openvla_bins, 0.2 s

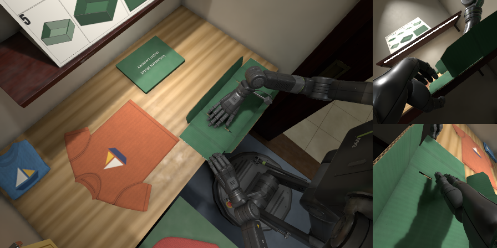R 193 -46 961, -5 33 94, -76 60 -25, 31, tips 55 104 74, 27 144 96, 5 157 98, -18 145 97, -40 123 85. L 133 153 857, -41 -44 80, 24 79 56, 42, tips 15 -18 125, 21 -75 126, 4 -76 125, -13 -76 122, -27 -77 110. Base. Camera 857, 6 -35 -93

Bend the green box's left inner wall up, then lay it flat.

128 128 129 128 128 128 43 128 128 128 128 128 128 128 127 129 128 128 128 128 128 128 123 124 133 128 128 128 111 128 128 128 128 128 128 128 128 128 128 128 128 128 128 128 128 128 128
